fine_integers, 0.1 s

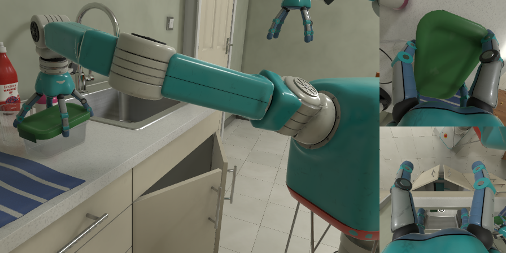R 347 69 1204, 0 0 -100, 0 100 0, 126, tips 0 -73 123, 72 0 123, 0 72 123, -72 0 123. L 346 721 982, 16 2 -99, 29 -96 3, 126, tips 0 82 118, 61 0 125, 0 -88 114, -60 0 127. Camera -448 692 1238, 88 -35 -33, -35 -93 6
34666,6916,120370,11,-31402,-3,12610,0,-7254,12323,7235,0,12329,0,7235,12329,-7235,0,12329,34605,72105,98228,30935,4687,2532,12610,0,8202,11757,6118,0,12543,0,-8813,11398,-5961,0,12657

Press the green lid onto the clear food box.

34693,6911,120363,9,-31408,-4,12610,0,-7253,12323,7235,0,12329,0,7235,12329,-7235,0,12329,34742,71976,97838,31422,4699,1972,12610,0,7948,11890,4652,0,12742,0,-8383,11681,-4617,0,12843
